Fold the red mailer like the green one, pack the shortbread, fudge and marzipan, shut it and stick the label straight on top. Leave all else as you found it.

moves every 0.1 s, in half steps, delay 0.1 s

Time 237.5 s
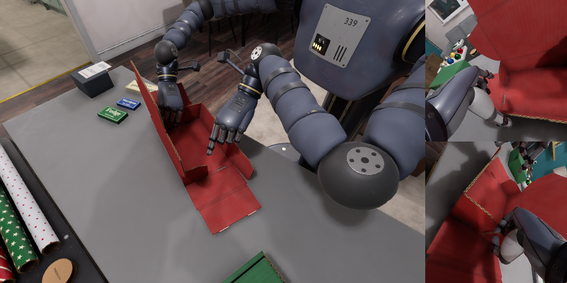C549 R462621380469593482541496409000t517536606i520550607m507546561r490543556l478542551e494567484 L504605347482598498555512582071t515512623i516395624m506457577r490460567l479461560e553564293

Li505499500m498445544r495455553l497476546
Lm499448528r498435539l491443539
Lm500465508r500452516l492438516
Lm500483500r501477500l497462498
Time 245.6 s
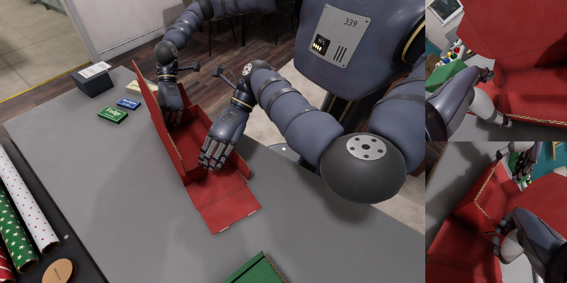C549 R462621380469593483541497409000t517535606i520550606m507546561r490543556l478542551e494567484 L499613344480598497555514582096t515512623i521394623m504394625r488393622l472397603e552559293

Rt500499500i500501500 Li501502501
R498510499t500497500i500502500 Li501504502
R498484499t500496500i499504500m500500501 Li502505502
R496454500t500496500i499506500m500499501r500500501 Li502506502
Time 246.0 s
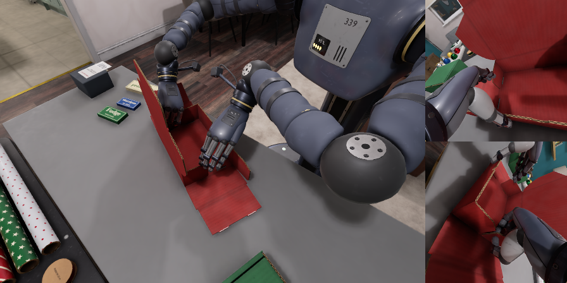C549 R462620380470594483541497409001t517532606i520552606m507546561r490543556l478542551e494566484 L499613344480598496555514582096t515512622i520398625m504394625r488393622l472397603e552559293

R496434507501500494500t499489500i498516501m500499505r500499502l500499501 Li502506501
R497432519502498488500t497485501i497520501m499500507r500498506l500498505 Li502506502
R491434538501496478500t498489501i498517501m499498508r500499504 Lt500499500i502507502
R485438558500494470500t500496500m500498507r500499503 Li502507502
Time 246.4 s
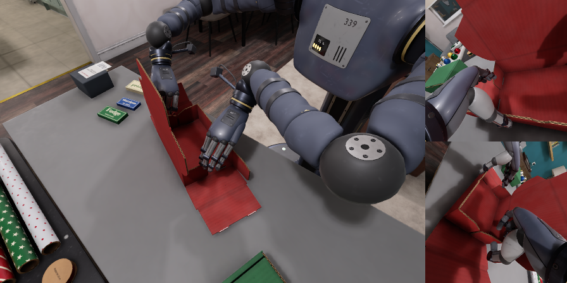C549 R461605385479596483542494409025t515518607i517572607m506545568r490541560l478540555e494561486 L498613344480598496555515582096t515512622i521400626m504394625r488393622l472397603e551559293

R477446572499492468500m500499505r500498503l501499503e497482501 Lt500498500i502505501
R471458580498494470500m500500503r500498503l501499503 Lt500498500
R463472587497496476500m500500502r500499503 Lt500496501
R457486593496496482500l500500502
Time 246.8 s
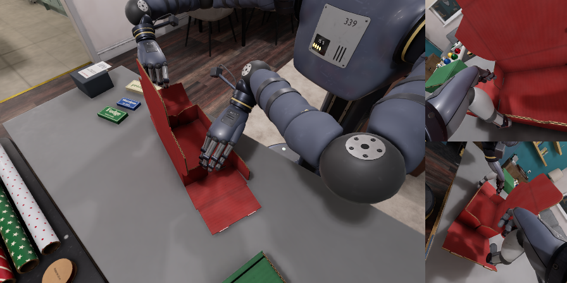C549 R456594402500598481544483412026t516518607i517575607m506543574r490539564l479538558e496558491 L498613344480598496555515582096t515511622i521400626m504394625r488393622l472397603e551559293

R451494599497498485500
R454496594497498485500r500501501 Li502506501
R471500557498498490500 Lt501498500
Rr500501501 Li501507502
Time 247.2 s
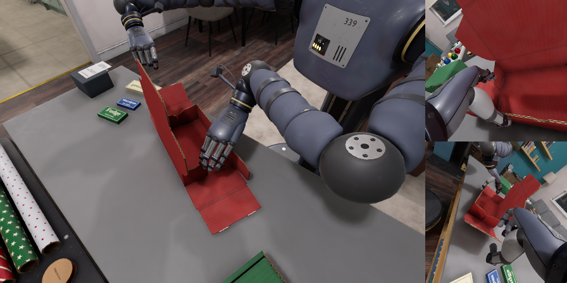C549 R447592420511597478543475413026t516518607i517575607m506543574r490540565l478539559e497558493 L498613344480598496555515582096t515510623i522402626m504394625r488393622l472397603e552559293

R501504498 Li500501501
Li499492498
Li499490497
R504502502
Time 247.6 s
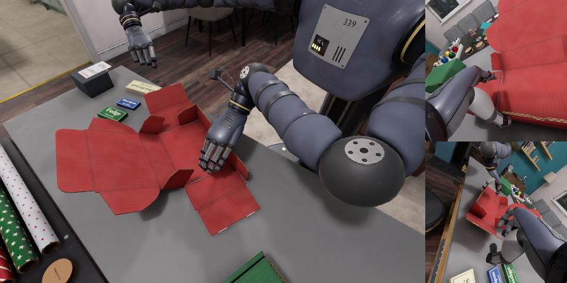C549 R447592420511597479543476413026t516518607i517575607m506543574r490540566l478539559e497557492 L498614344482598498555512582096t515509623i521401626m504394625r488393622l472397603e552560293

R504502502 L504502502t500502501i500494498
R507500504 L506500501
Lt500502500
R505500503
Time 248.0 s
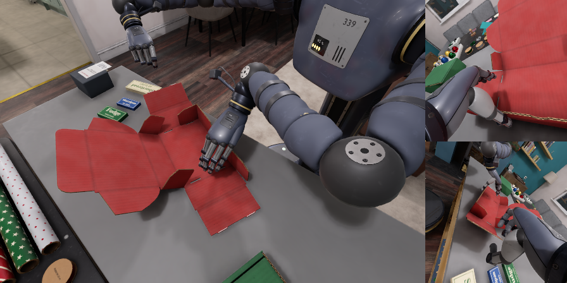C549 R447592421511597479543476413026t516518607i517575607m506543574r490540566l478539559e498557493 L499614344482598498555512582096t515511623i521398625m504394625r488393622l472397603e552560293

Lt500501500
Li500497499
R504502502
R504502502
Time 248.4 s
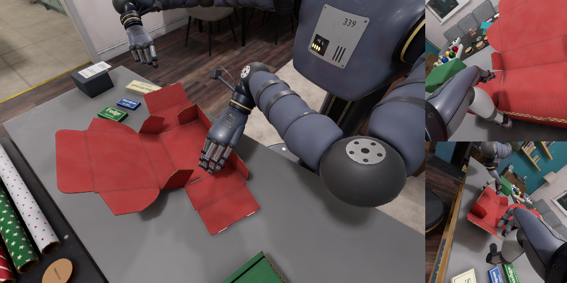C549 R447592421511597479543476413026t516518607i517575607m506543574r490540566l478539559e498557493 L499614344482598498555512582096t515513623i521396625m504394625r488393622l472397603e552560293

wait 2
Rt500500501i500502503m500500501
Rt501495509i500509511m499502513
Rt502485515i501520516m498513534 Lt500499500
Rt500475514i506525512m499544546
Rt499477508i506516506m501554535
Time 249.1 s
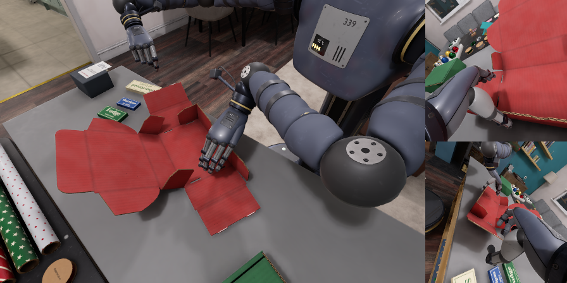C549 R447592421511597479543476413047t518508619i517591622m505549600r490540566l478539559e498557493 L499614344482598498555512582096t515512623i521395625m504394625r488393622l472397603e552560293

Rt500485501i505506501m502547515
Rt498495500i503503500m502524502
Rt498497499m500511500
Rm500504500
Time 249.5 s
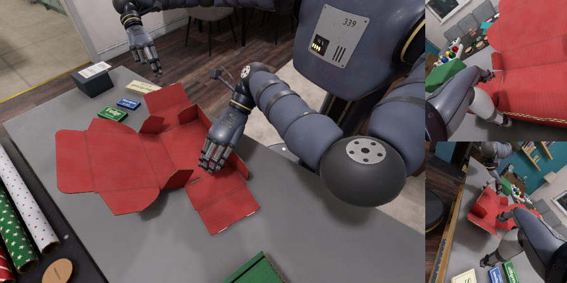C549 R447592421511597479543476413096t516489623i523602626m506604625r490540566l478539559e498557493 L499614344482598498555512582096t515512623i521395625m504394625r488393622l472397603e552560293

Ri500503499
hold
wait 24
Lt500504499i500494498m500501500r500504500
Lt499513495
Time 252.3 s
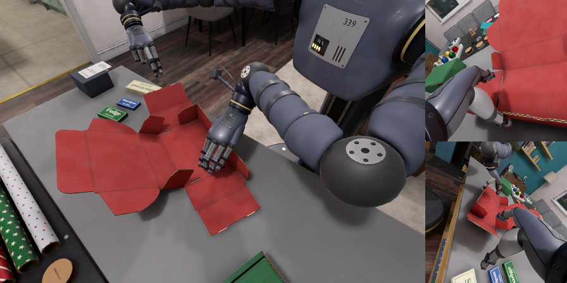C549 R447592421511597479543476413096t515487623i524606624m506606626r490540566l478539559e498557493 L499614344482598498555512582096t515512623i521395625m504394625r488393622l472397603e552560293

Lt499513494r500504500
Lt499509496r500503500
hold
hold
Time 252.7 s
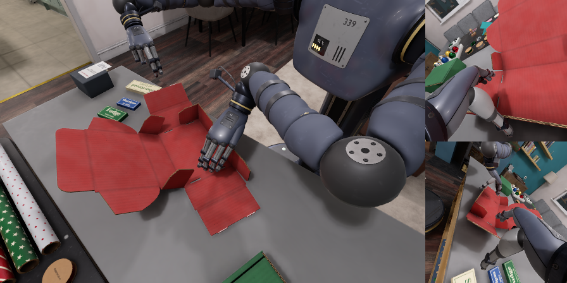C549 R447592421511597479543476413096t515487623i524606624m506606626r490540566l478539559e498557493 L499614344482598498555512582096t514525618i521391623m504394625r488399622l472397603e552560293

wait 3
Lm500502500
Lt500499501i498500500m500515500r500508500l500501500
Lt500494503i496501500m501546485r500536493l502520506
Lt501491504i495503501m501554465r501555471l505550497
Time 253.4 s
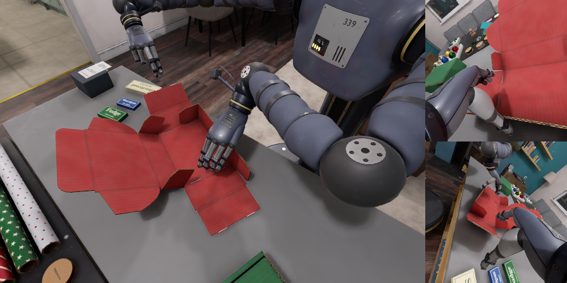C549 R447592421511597479543476413096t515487623i524606624m506606626r490540566l478539559e498557493 L499614344482598498555512582096t514520620i519392623m504416623r488413621l473403606e552560293

Lt501492503m502541453r502546452l507560470
Lm501517465r502522455l504539454
Lr501505475
Lt500497501l500500483
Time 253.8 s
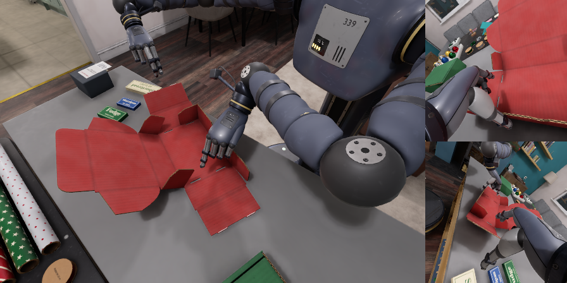C549 R447592421511597479543476413096t515487623i524606624m506606626r490540566l478539559e498557493 L499614344482598498555512582072t515513623i516395624m506456576r490459570l478462566e552560293

Lr500501497l500500494
Lr500500498l501500496
hold
hold
hold
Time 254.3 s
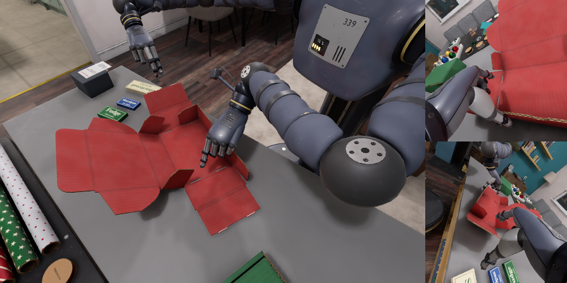C549 R447592421511597479543476413096t515487623i524606624m506606626r490540566l478539559e498557493 L499614344482598498555512582071t515512623i516395624m506457575r490460566l479461560e552560293

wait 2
R521500466504502502500t500508502i500496501m500496500e482500474 L507472504t500495501i499504501e496476498
R537500431507504504500t500516502i500488501m500488500e478500470 L511446506i499512501e495456497
R545498420511504506500i500487501 L509452505498506499500t500497501i500512501
R545498420511502506500i500489500m500489500 L504472502496512498500i500509498
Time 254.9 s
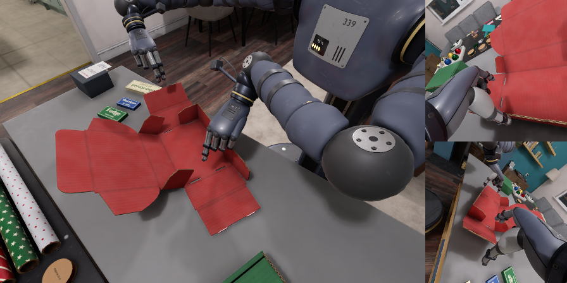C549 R453592409508598484542482411080t515500624i523594626m506596626r490540566l478539559e496557491 L500606345482598498557512581060t515507624i515407626m506457575r490460566l479461560e551553292

R544500419509502505500i500490500m500488500 L497482496495522497500i500509489
R543500421509504505500i500497500m500490500 L494486494493532496500i501512482
R544504422507504508500t500501498i500497500m500495500 L493490492491538495500i501511485
R544508422506502510500t500500499i500501500e470502445 L491492491489544494500i502510492e529472468
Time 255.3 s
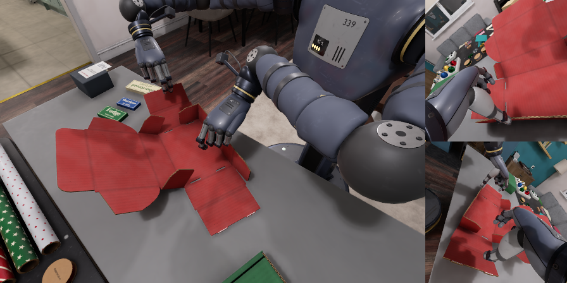C549 R462593391503600491540490409066t515504625i523587626m506585626r490540566l478539559e492558484 L498603343484599496574514566053t515508624i516422609m506457575r490460566l479461560e555548288

R544512422505502512500t500505500i500495499m500495499r500500499l500501499 L491494491489542494500i501510499e528476469
R543516423504502514500t500502500i500498500m500499500r499500500l501500500 L493496492491538495500t500499500i500503499e528484474
R541522431504502514500i500501500m500499500 L493498492493538496500t500489502i500503499m500500498r500500499l500500499e530488473
R536530442503502511500t501512499i500495500m500496499r500500499l500500499 L491498491491538495500t500497500i501504500m500500499r500500499l500499500e528488477
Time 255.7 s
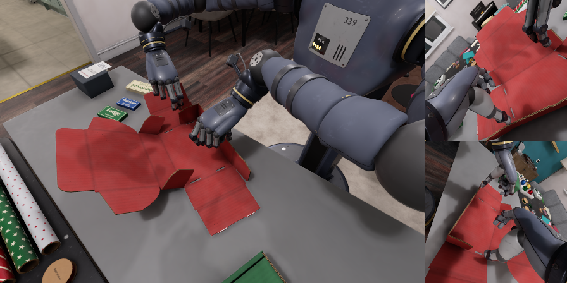C549 R471596375494600495540498408061t515507625i523585626m506583625r490540566l479539559e487558475 L496602341487599493591515539047t515505625i517429607m506457574r490460566l479461559e561543282

R524544460502502508500t500502500i500499500m500501500r500500501l500500501 L490496493491540495500t500492499r500501500e528488477
R513560480t500506500i500496500m500498500r501500500l500501500 L490496493490542497500t500494497m500500501r500500501l500500501e528488477
R508572493t499496500i500502500m500503501r500500501l500500501 L490496490488544496500t500492494i500501500
R506578497m500502500 L490500490488542496500t500492490
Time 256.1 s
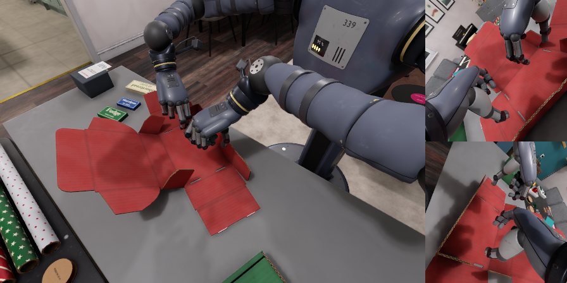C549 R474608369490599496539500408053t515513625i523582626m506581625r490540566l479539559e486562470 L493600338488599489599513507035t516495623i518433608m506457574r490460566l479461560e567539277

R504578497t500497500 L490500490490540497500t501486484
R503574499 L490500490492538498500t501488487
R504562500 L491502488492536498500t501490492
R504546500 L492504489491536500500t501493498e509488496
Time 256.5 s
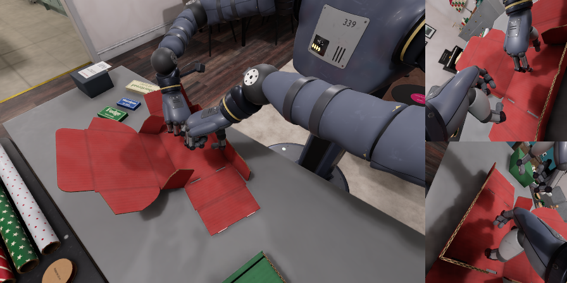C549 R474624368491599496539500408058t515510624i523583625m506584625r490540566l478539560e487569469 L490601336486598486597510477020t517480607i518433608m506457574r490460567l478461560e571537275

R504524502 L491504491491534500500t500496499i500503499r500500499l500500499
R502520505 L490506490491532500500t500493498i501510496m500500497r500500497l501500497
L486508488493532501500t500497500i499500500m500499500r500500499l501500500
Ri501503500 L486510488493530501500t500498500i500500501
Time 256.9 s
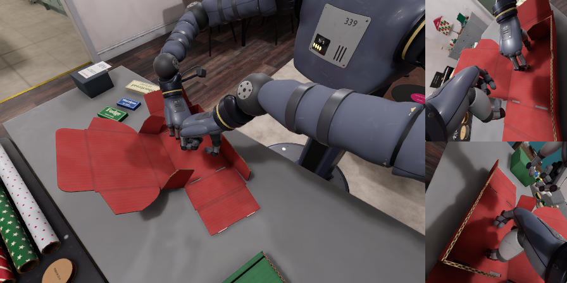C549 R475625367490599495539499408057t515510624i523582625m506584625r490540566l478539560e488569469 L488601333482597484588508452010t517473606i518439606m506457573r490460565l479461558e574534274

Ri501503501 L488512489493530501500t500499501i499495502m500500502r500500502l500500501
L488512489493530501500r500500501
Ri501504501 L487512486494532503500
L486516483493534505500
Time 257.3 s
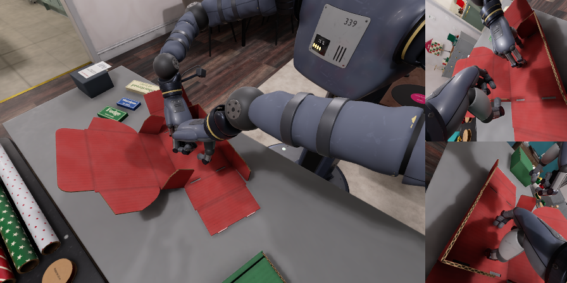C549 R474624367491599494539499408057t515510624i524582625m506584625r490540566l478539560e488570469 L485603330477596483574506433011t517472607i517434608m506457575r490460566l479461559e574532274

L484518483491536504500
L482520483491536504500
Rt501500500i501505500 L481524485494526503500
L482530488496514503500
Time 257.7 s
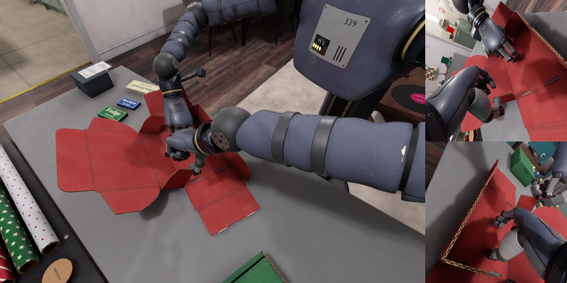C549 R474624368491599494539499408057t515511624i524582625m506584625r490540566l478539560e488570469 L480606326470594485555504417011t517472607i517434608m506457575r490460566l479461559e573536274

Ri501505500 L481536490497506501500
Rt501499500 L479538489e472542514
Ri501506500 L487526495e477530513
Le484520509
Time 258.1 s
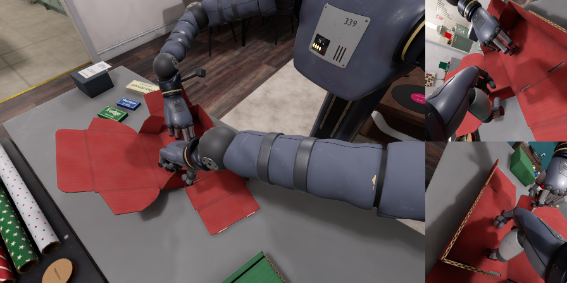C549 R474625368490599495539499408057t515511624i524582625m506584625r490540566l478539560e488569469 L475612324469594485553504415011t517472607i517434608m506457573r490460566l479461559e570541275

Ri500506501 L504510500
hold
hold
L500510500t501496500i501504500
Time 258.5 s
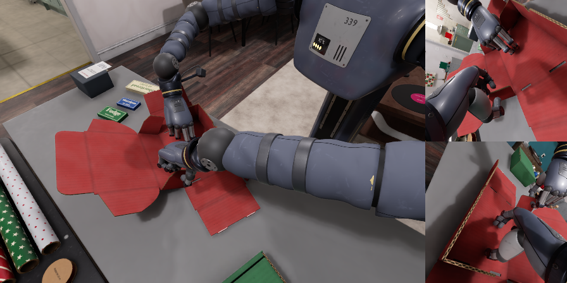C549 R474624368491599494539498408057t515511624i523582626m506584625r490540566l478539560e488569469 L476612324469594485553504415011t517472607i517434608m506457573r490460566l479461559e570541275

Ri501507500 L499510497t501495500i501505500
Li500505500
Rt501498500 Li500505500
Lt500499500i501505500
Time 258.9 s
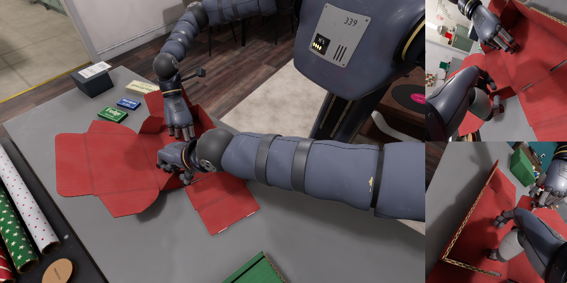C549 R474624368491599494539498408057t515511624i523583625m506584625r490540566l478539560e488569469 L475612323469594485553504415003t518467607i518439608m506457572r490460566l479461559e570541275

Ri501507500 L502508501t500498500i501505500
Lt500497500i501505500
Rt500498501 Lt500497500i500505500
Ri501508500 Lt500497500i500505500
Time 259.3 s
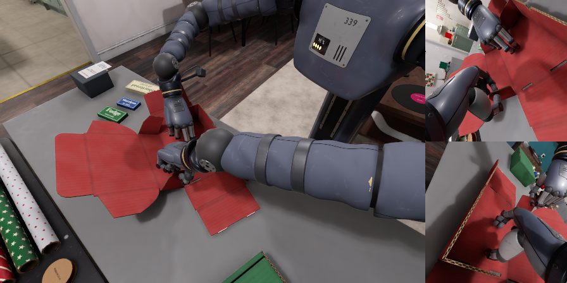C549 R474624368491599494539499408057t515511624i524583625m506584625r490540566l478539560e488569469 L475612323469594485553504415000t518464607i519446608m506457572r490460566l479461559e570541275

L504510502t500497500
L514510508t500497499i500500499
Rt500497500 L524512515499502497500t500500499i501502499
L527516517t501494496i502507495m500499501r500500499l500500499
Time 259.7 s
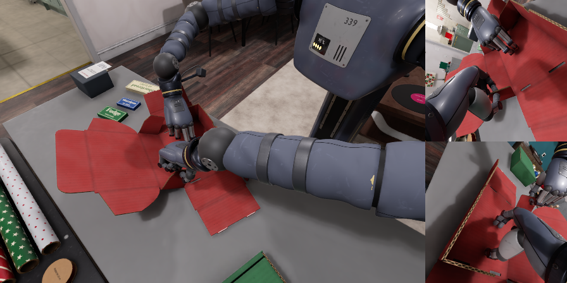C549 R474624368490599495539499408057t515511625i524583625m506584625r490540566l478539560e488569469 L477612325469594485552504415000t518462607i519447608m506457572r490460566l479461559e571540275

L528518515t502488493i503513492m500499498r500500497l500500497
L530522516t502484490i503516489m500500497l501500497
L530524516m500500497r500500497e494508503
Rt500496499 L526526514t503484490m500500497r500500497l501499498e494508503
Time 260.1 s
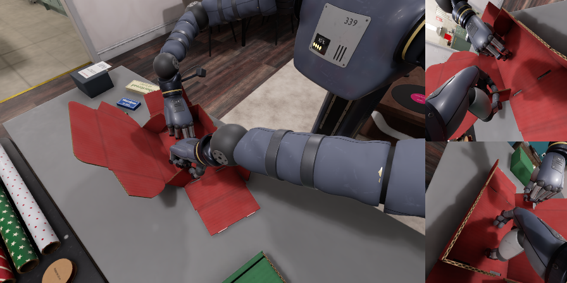C549 R474624368490599495539499408057t515511625i524583625m506584625r490540566l478539560e488569469 L483614328469594485552504415000t517462606i519448608m506457569r490460563l479461557e572539274

Ri502508500 L523528512m500500497l501499498e494512503
L519528510m500500497r500500497l500500498
R504516502e494500481 L519526508m500500497r500500497l500500498
R505496503 L515524506
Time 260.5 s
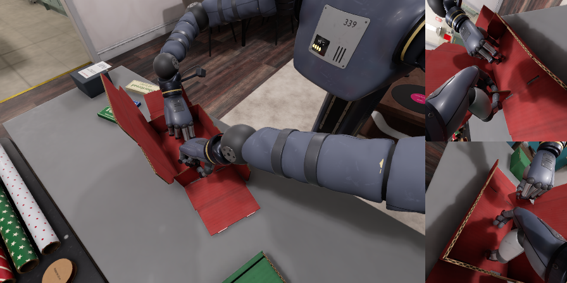C549 R474625368491599494539498408060t515508624i524584625m506584625r490540566l478539560e488569469 L486618330469594485552504415000t518462606i519448608m506456565r490460560l479460554e572539274

R509470505t500500501 L515526506m500499498r500499498l500499498
R508432502t500502500i500499500 L513524505
R506412506t500503500i499494500 L510522503
R502406513497498496500t500502500i498494500 L506520501r500499499l500499499
